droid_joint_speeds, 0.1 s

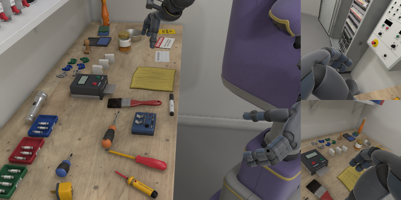R joints -52 128 25 140 74 -94 -156, 289 -402 1221, 28 -16 -95, -46 -89 1, 83, tips 17 -11 104, 26 92 107, 7 92 107. L joints 3 13 -35 133 -13 -74 107, 413 73 1210, 49 -71 -50, -74 -64 20, 83, tips 17 11 104, 26 -92 107, 7 -92 107. Torso joints 609. Camera 804 256 1574, -50 -64 -58, -78 62 0

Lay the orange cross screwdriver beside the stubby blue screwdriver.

[-0.01, 0.01, 0.00, 0.01, 0.02, 0.01, 0.01, 0.00, 0.000, 0.000, 0.000, 0.000, 0.000, 0.000, 0.000, 0.000, 0.000, 0.00, 0.01, 0.01, 0.01, 0.01, -0.01, -0.01, 0.00, 0.000, 0.000, 0.000, 0.000, 0.000, 0.000, 0.000, 0.000, 0.000, -0.001]
